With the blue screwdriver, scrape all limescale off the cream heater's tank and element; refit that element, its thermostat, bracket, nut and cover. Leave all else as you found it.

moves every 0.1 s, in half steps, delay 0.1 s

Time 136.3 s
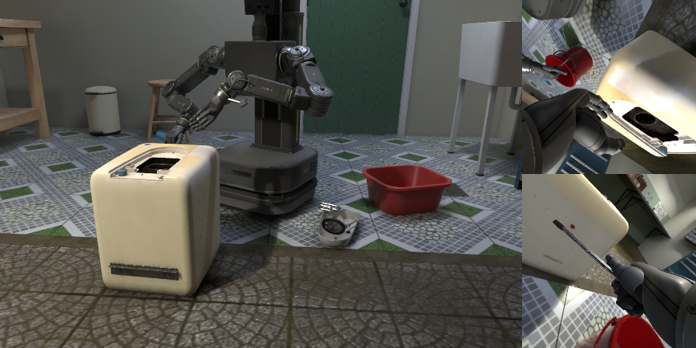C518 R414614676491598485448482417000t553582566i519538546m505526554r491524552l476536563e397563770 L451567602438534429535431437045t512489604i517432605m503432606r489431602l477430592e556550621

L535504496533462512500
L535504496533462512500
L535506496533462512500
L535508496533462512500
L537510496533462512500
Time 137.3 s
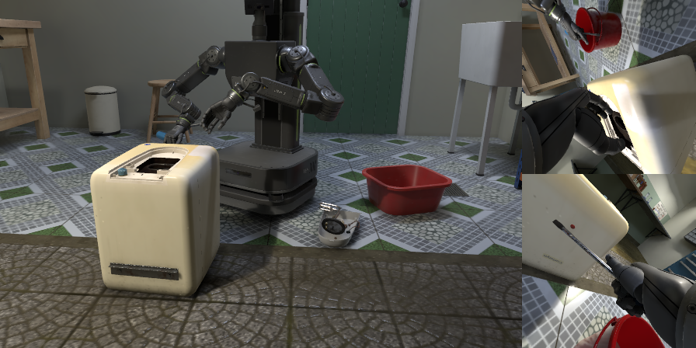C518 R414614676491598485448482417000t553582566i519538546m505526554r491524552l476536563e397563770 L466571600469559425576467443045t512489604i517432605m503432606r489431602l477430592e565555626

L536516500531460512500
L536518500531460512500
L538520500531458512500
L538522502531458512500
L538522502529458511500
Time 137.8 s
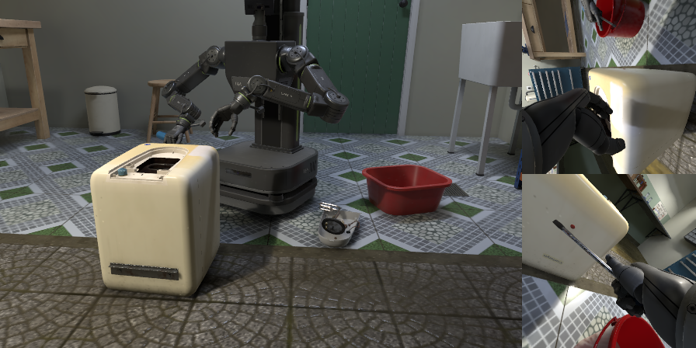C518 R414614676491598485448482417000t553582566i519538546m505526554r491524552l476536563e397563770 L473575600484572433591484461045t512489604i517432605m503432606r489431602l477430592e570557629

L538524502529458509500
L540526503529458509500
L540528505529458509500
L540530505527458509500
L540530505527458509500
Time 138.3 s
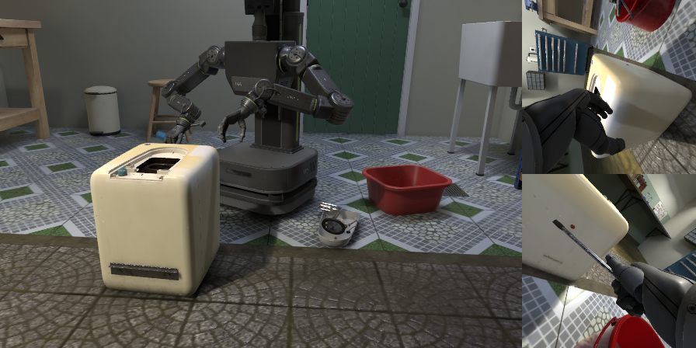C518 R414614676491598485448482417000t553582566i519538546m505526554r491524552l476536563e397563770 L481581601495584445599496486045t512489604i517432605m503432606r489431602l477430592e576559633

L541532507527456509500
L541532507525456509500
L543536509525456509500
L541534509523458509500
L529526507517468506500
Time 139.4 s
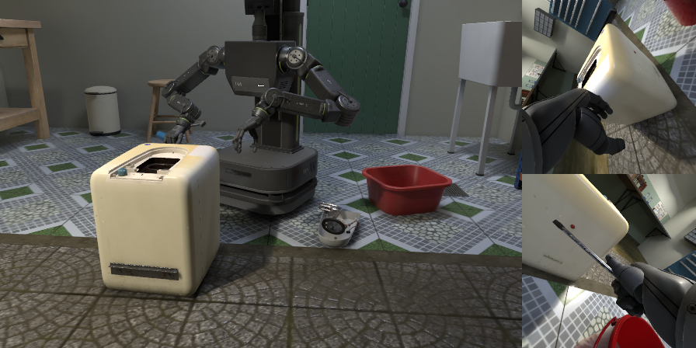C518 R414614676491598485448482417000t553582566i519538546m505526554r491524552l476536563e397563770 L492591603505594467597504526045t512489604i517432605m503432606r489431602l477430592e584562640

L527524509514472504500
L539536513519462506500e521516531
L543540513521456506500
L545542513521454506500
L547544513521452506500
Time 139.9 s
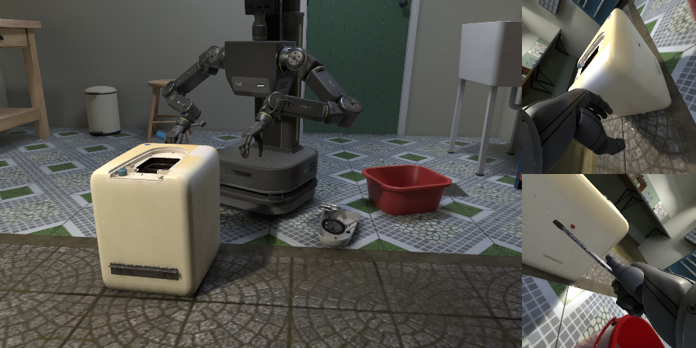C518 R414614676491598485448482417000t553582566i519538546m505526554r491524552l476536563e397563770 L498596605508597478589503545045t512489604i517432605m503432606r489431602l477430592e586564644

L549546516519452506500
L550548518519452506500
L552548520517452506500
L554548522518452504500
L554550524516452504500
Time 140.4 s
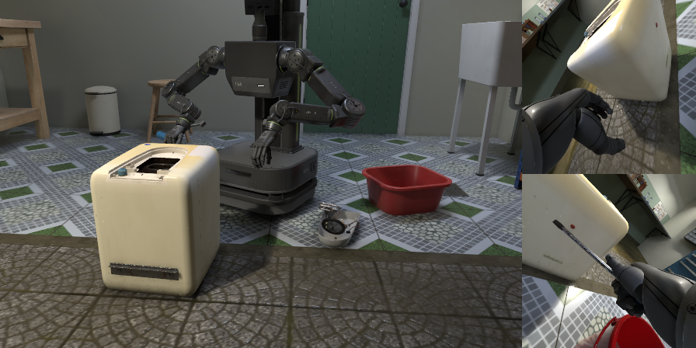C518 R414614676491598485448482417000t553582566i519538546m505526554r491524552l476536563e397563770 L507605609507600494571499571045t512489604i517432605m503432606r489431602l477430592e591567651

L556552525516450504500
L555552527514450504500
L557552527514450502500
L559552531514450502500
L561552531512450501500
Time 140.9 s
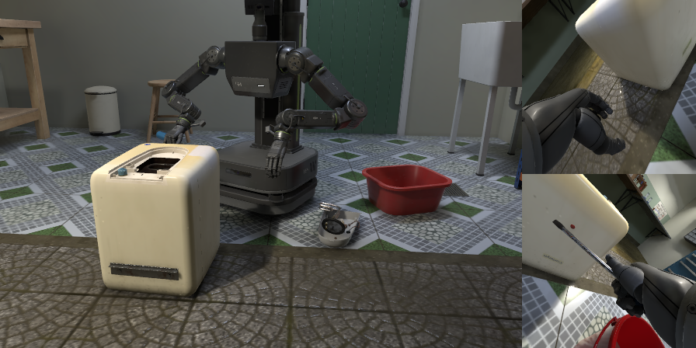C518 R414614676491598485448482417000t553582566i519538546m505526554r491524552l476536563e397563770 L518615614504600507544492589045t512489604i517432605m503432606r489431602l477430592e596569661

L562554535510450501500
L564554536508448499500
L566554538508448499500
L566554540506448497500
L568554542506448497500
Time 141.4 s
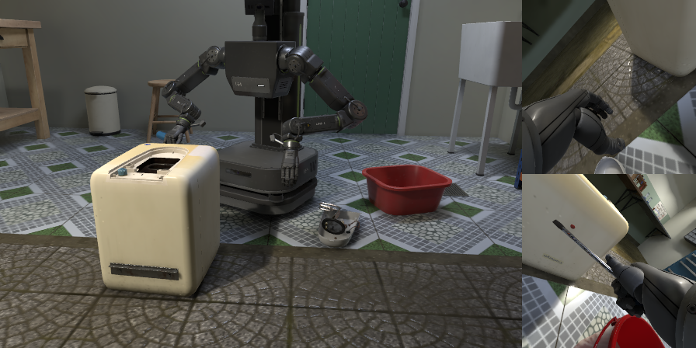C518 R414614676491598485448482417000t553582566i519538546m505526554r491524552l476536563e397563770 L530626621499599515512486598045t512489604i517432605m503432606r489431602l477430592e599572673

L570552542504448496500
L571550546502448496500
L575548549501448494500
L576548553499448494500
L578546555499450492500
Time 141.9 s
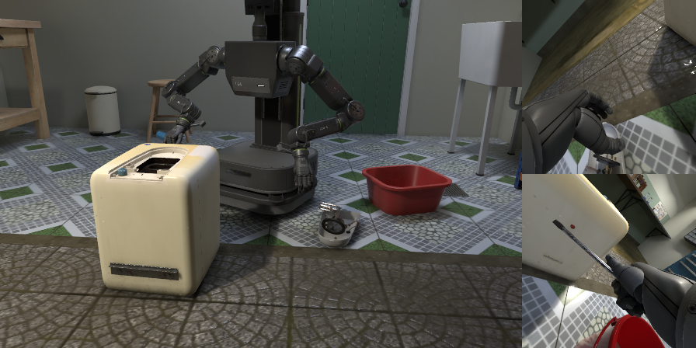C518 R414614676491598485448482417000t553582566i519538546m505526554r491524552l476536563e397563770 L543636630496599516477483596045t512489604i517432605m503432606r489431602l477430592e599574688

L578544555497450492500e495496578
L580544558497450492500e491494575
L582542560495448489500e489494577
L581538562493450489500e485492579
L585534564491450487500e483490581
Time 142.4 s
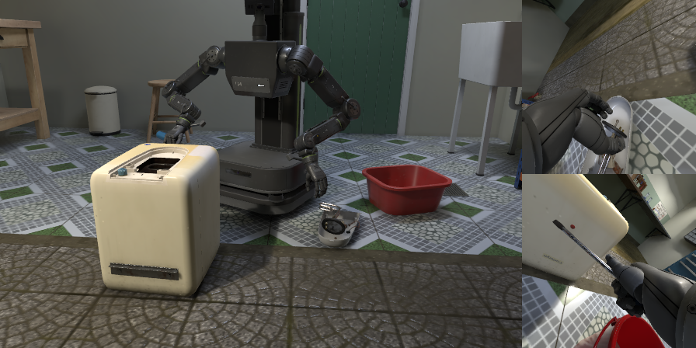C518 R414614676491598485448482417000t553582566i519538546m505526554r491524552l476536563e397563770 L558645640496599513446486583045t512489604i517432605m503432606r489431602l477430592e598573704

L585528566488452484500e472492587
L586526570488452484500e468490589
L588522573486452482500e466490585
L588522573486452482500e467486575
L585522570486454482500e469488563
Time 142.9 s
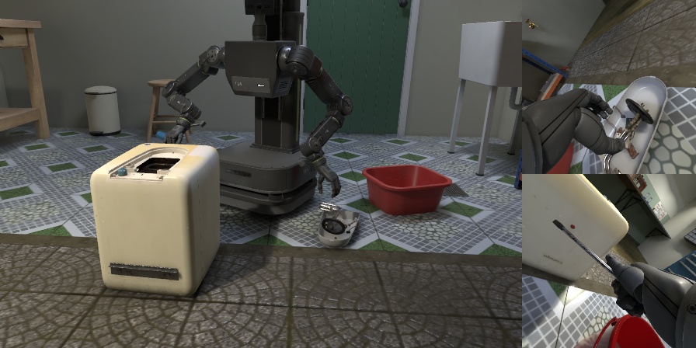C518 R414614677491598485448482417000t553582566i519538546m505526554r491524552l476536563e397563770 L575650653502600505421498561045t512489604i517432605m503432606r489431602l477430592e594571720

L563516552489466487500e477492544
Le485496524
hold
L506500505
hold
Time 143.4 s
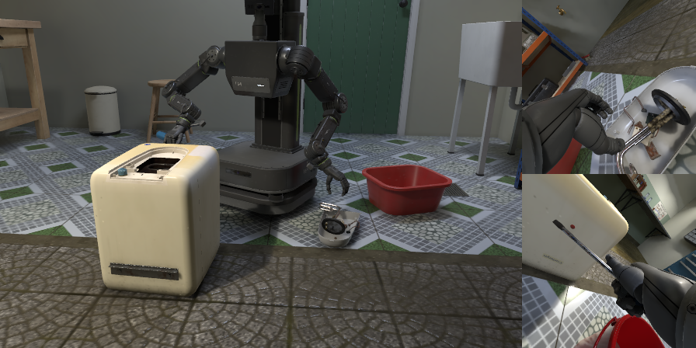C518 R414614677491598485448482417000t553582566i519538546m505526554r491524552l476536563e397563770 L585653661508600500412507546045t512489604i517432605m503432606r489431602l477430592e590570728

hold
hold
hold
L498502498
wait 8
L498536496502498498500t500498500i500502500m500503500r500502500l500502500
L497572492503496494500t500493500i500503500m500502500r500503500
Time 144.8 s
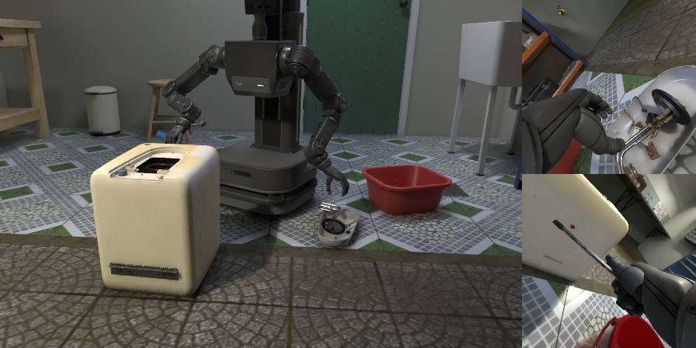C518 R414614677491598485448482417000t553582566i519538546m505526554r491524552l476536563e397563770 L585653661508600501412507546045t512489604i517432605m503432606r489431602l477430592e589570728

L497596490503496494500t500498500i500502500m500502500r500502500
L497598490503496492500r500501500l500501500e459556455
L497586494e469546456
L496574496e483534456
L498562498e495524453
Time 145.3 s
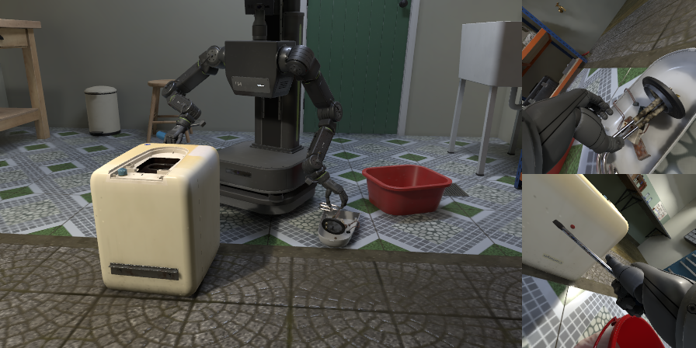C518 R414614677491598485448482417000t553582566i519538546m505526554r491524552l476536563e397563770 L584668659512599503411510544040t512486605i517435605m503434606r489434602l477432592e583579722

L500554498e505516454
L502536500e506510464
hold
hold
hold
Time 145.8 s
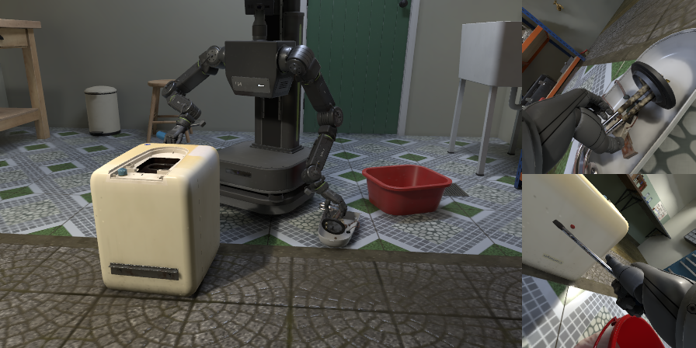C518 R414614676491598485448482417000t553582566i519538546m505526554r491524552l476536563e397563770 L584678659513599503411510544040t512487604i517435605m503434606r489434602l477432592e583583714

hold
L500500500t500498500i500503500m500503500r500503500l500502500
Lt500495500i500505500m500506500r500505500l500504500
Li500505500r500505500l500504500
Lt500496500i500505500m500506500r500506500l500505500
Lt500496500i500505500m500506500r500506500l500505500
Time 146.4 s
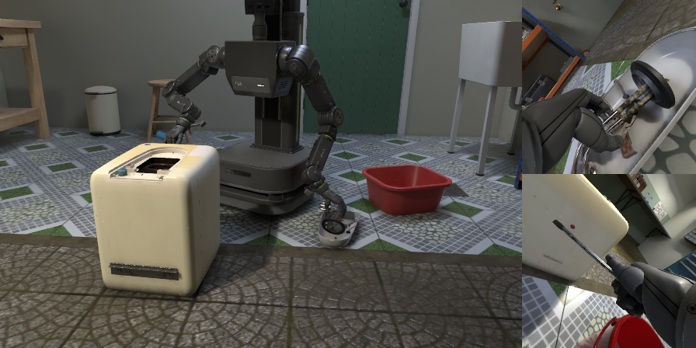C518 R414614676491598485448482417000t553582566i519538546m505526554r491524552l476536563e397563770 L584678659512599503411510544032t512483605i517439605m503439606r489438602l477435592e583583714

Lt500496500i500505500m500506500r500506500l500505500
Lt500496500i500505500m500506500r500506500l500505500
Lt500495500i500505500m500506500r500506500l500505500
Lt500495500i500505500m500506500r500506500l500505500
Lt500495500i500505500m500506500r500506500l500505500
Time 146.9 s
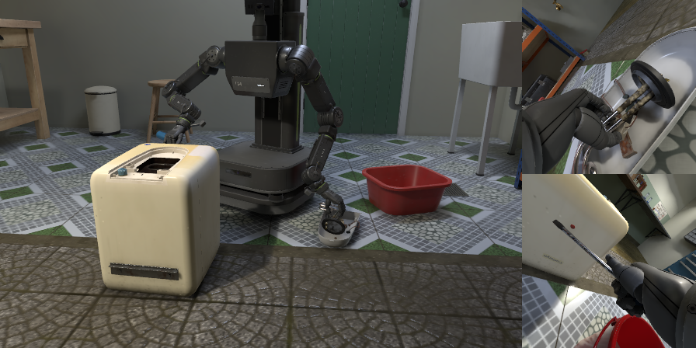C518 R414614676491598485448482417000t553582566i519538546m505526554r491524552l476536563e397563770 L584678659512599503411510544019t512478605i517446605m503447606r489446602l477443592e583583714

Lt500495500i500505500m500506500r500506500l500505500
Lt500495500i500505500m500506500r500506500l500506500
Lt500495500i500506500m500501499r500506500l500506500
Lt500499500i500506500l500506500
Lt501490497i500505498m500504498r500503499l501501500
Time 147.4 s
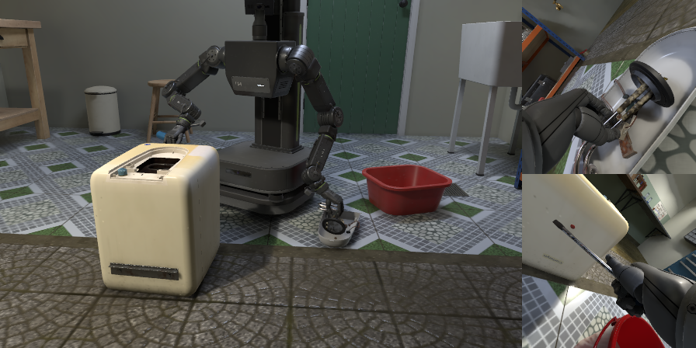C518 R414614676491598485448482417000t553582566i519538546m505526554r491524552l476536563e397563770 L584678659512599503411510544007t513473605i517453606m503455606r489455603l476450592e583583714

Lt503472488i499513494m501509497r501505498l501502499
Lt506458475i499520488m501513494r501506497l501503499
Lt507456471i499521488m501513493
Li499519489r501506497
Lt505457471
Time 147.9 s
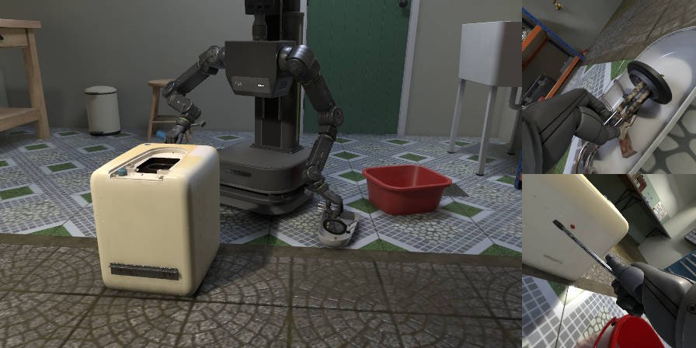C518 R414614676491598485448482417000t553582566i519538546m505526554r491524552l476536563e397563770 L584678659512599503411510544002t514471605i517457604m504457604r489458602l477454592e583583714

Lr501504498
Lt504458472m501513493
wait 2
L500478500
L500454500
L498420500e523470541
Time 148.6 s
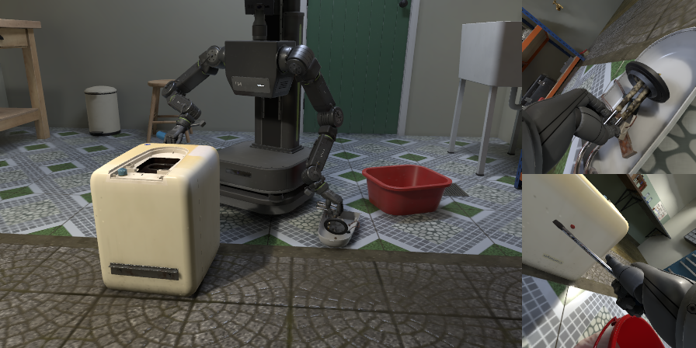C518 R414614676491598485448482417000t553582566i519538546m505526554r491524552l476536563e397563770 L584678659512599503411510544002t515471604i517457604m503457604r490459602l477454592e583582714

L500392500e522460555
L498368500t502458472r500501500l501501500e514456570
L500362500e506456571
L502396500e502466553
L502438500
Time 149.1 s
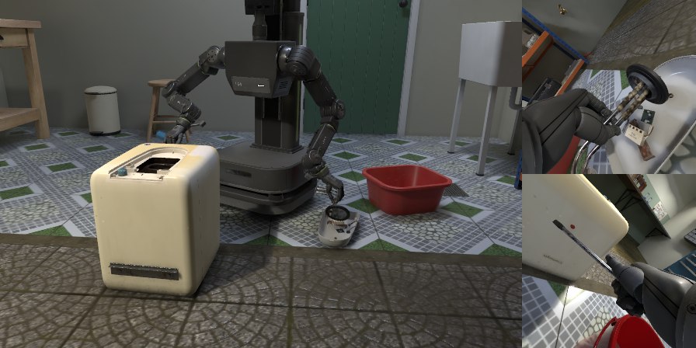C518 R414614676491598485448482417000t553582566i519538546m505526554r491524552l476536563e397563770 L584658659512599503411509544002t515471604i517456604m503457604r490460601l477455592e587575724

hold
L500490500
hold
hold
Lt502458472m502514492r501502499l500502499
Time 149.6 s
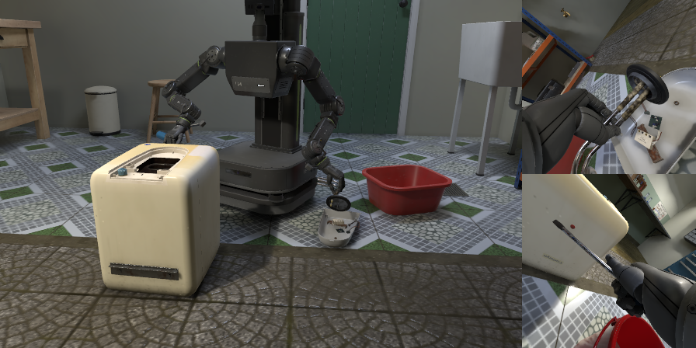C518 R414614676491598485448482417000t553582566i519538546m505526554r491524552l476536563e397563770 L584651659513599503411510544002t515471604i517456604m503457604r490460602l477455592e587573728

hold
hold
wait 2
R493464489506486503500 L472486467497510508500
R486426478511472507500 L443474435492518517500t501458473r500501499
R481396470517460510500 L416464406489526523500e494526463
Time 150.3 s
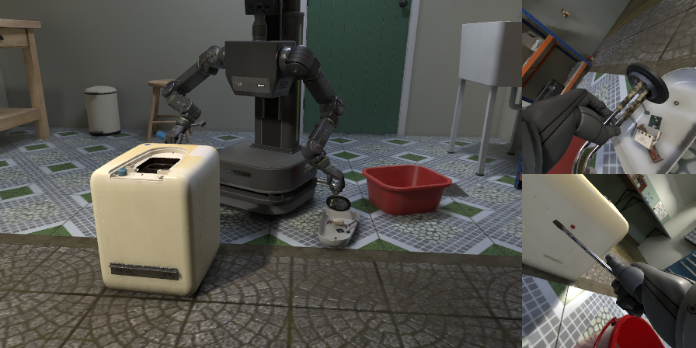C518 R414613676491598485448483416000t553582566i519538546m505526554r491524552l476536563e396563770 L584650658512599503411509545002t515471604i518456604m503457604r490460602l477455591e587573728

R480384465519456510500 L407458397489530527500e484534460
R480378465519454510500 L404454394487532527500e487534454
R480376463519454510500 L403448396485534526500e496530447
R480376465519454510500 L403440400483536524500e505524440
R480378465519454510500 L402432404483538524500t500458472i498519490m502515491r500501500l501502500e509520437
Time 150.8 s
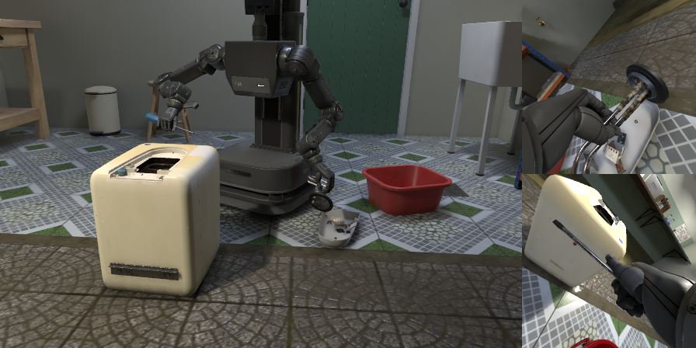C518 R410592670487599494474491404000t553582566i519538546m505526554r491524552l476536563e388552763 L566643639496600496420500560002t515471604i518456604m503457604r490460601l477455591e585579719

R480378465521452510500e468436442 L402426408483540524500e510516433
R480378465521452510500e467420440 L399422412483540522500e508514428
R480376465519452510500e469408438 L401416418481542522500e508512426
R480376465519454510500e475402439 L400410426480542520500i498519490m502515491l502503499e510510427
R482374466519454510500e481400439 L401404432478544520500e511506425
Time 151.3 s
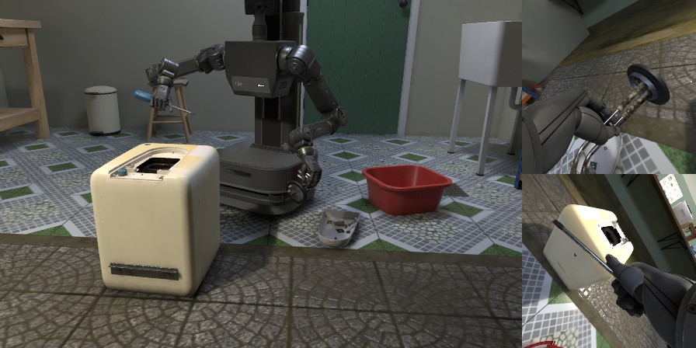C518 R405569663480598502506504400000t553582566i519538546m505526554r491524552l476536563e382539752 L547630621480597489439496579002t514471604i518456604m503457604r490460602l477455592e586583706

R482380468517456510500e487402442 L402400438478544518500e509502423
R487410476513468508500e493426459 L404398445476546515500e509498423
R493444487 L405396453476546515500e507496422
L408396461474546513500e509492423
L411396470475546511500
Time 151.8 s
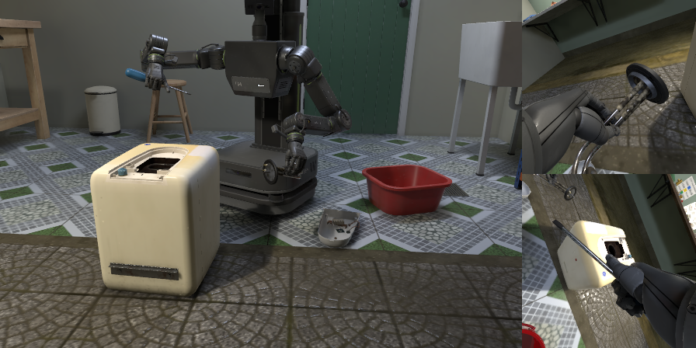C518 R402550658474596507530515406000t553582566i519538546m505526554r491524552l476536563e379523743 L527611609466592483464504593002t514471604i517456604m503457604r490460602l477455592e588584691

L414398476475548509500
L417400484475548509500
L421402491473548507500
L422404497473546505500t500458472l501503499
L425408501473546505500
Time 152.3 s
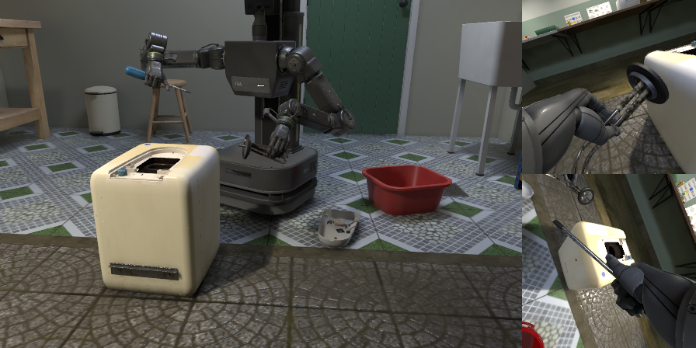C518 R402549658473596507531516406000t553582566i519538546m505526554r491524552l476536563e379523742 L510592604455587481494518598002t514471604i517456604m503457604r490460602l477455592e588581676

L427412506473546503500e502472428
L430416512473546503500e502470430
L432422516472546501500e500468432
L433428520472546499500
L433434522474546499500
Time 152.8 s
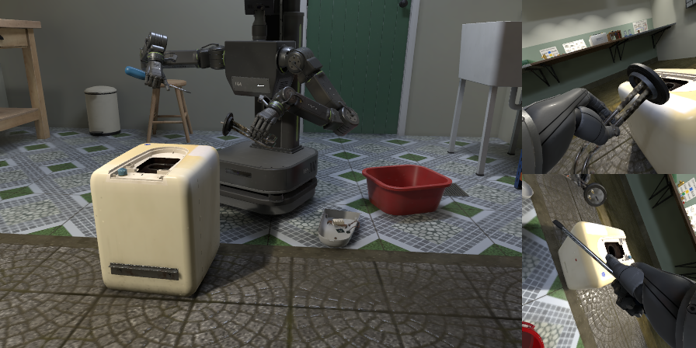C518 R402549658473596507531516406000t553582566i519538546m505526554r491524552l476536563e379523742 L496576605449584480523535591002t513471604i517456604m503457605r490459602l477455592e588577663

L435442527474548497500t500458473i499518491m502516490r500501500l502504498
L434448529476548497500
L436456533476548497500
L436464535476548495500
L435472537476548495500
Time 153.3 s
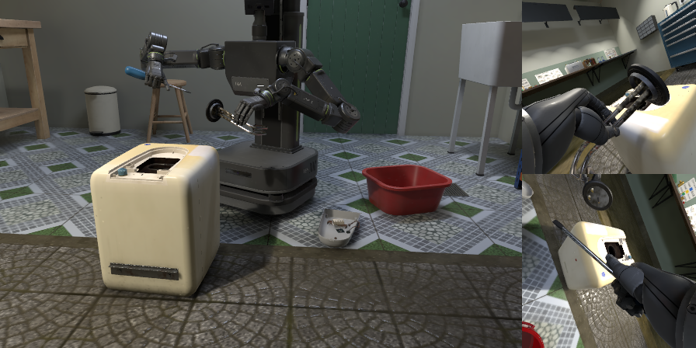C518 R402549658473596507531516406000t553582566i519538546m505526554r491524552l476536563e379523742 L483565609445582483550548572002t513471604i517456604m503457604r490460602l477455592e586571651

L433478537478548495500
L433486539480548496500
L431492542481548494500m502517489l502503499
L430498544483550494500
L430504548483550494500
